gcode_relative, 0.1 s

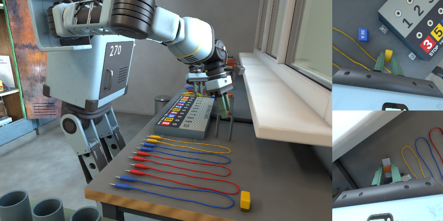R 563 -187 95, 31 -12 -94, -33 -94 1, 20. L 412 287 29, 22 -38 -90, -87 -50 -1, 17. Base. Camera 559 -946 347, -25 92 -32, 96 26 2

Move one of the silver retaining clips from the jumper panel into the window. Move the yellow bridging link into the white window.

T1 G91 G1 X0.0 Y0.0 Z14.7 A0.0 B0.0 C0.0 S15.8
T2 G91 G1 X-0.1 Y0.0 Z14.5 A0.0 B0.0 C0.0 S13.7
